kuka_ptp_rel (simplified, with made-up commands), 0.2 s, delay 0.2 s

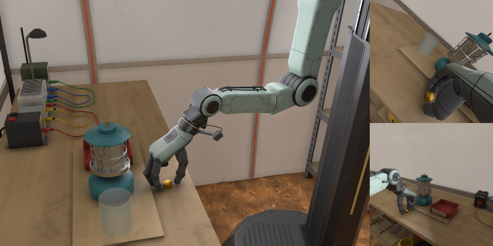R joints -30 -3 102 -2 -62 3, 493 257 19, 0 0 -100, 88 47 0, 39, tips 19 27 148, 30 85 149, 8 85 149, -13 49 78. Torso joints 655. Base. Camera 406 1183 698, 4 -89 -46, -100 -6 2

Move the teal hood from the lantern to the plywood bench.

PTP_REL {A1 0.00, A2 0.14, A3 2.61, A4 0.04, A5 -2.74, A6 -0.10}
GRIP(49.3)
SET_thumb({thumb_x 1.0, thumb_y -5.5, thumb_z 0.0})
SET_index({index_x 0.0, index_y 6.9, index_z 0.0})
SET_middle({middle_x 0.0, middle_y 5.8, middle_z 0.0})
